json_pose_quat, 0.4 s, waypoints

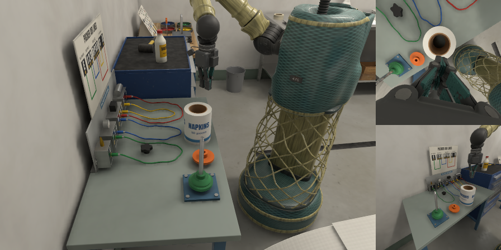R 606 -234 1088, 1 0 -100, -99 11 -1, 0. Base. Camera 1439 369 1577, -64 -53 -56, -64 77 0
{"arm": {"position": [0.606, -0.234, 1.088], "rotation": [0.002, -0.666, 0.746, -0.002], "gripper": 0.000}, "base": [0.000, 0.000, 0.000]}

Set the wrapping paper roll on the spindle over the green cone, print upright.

{"arm": {"position": [0.597, -0.241, 1.070], "rotation": [0.003, -0.682, 0.731, -0.002], "gripper": 0.040}}
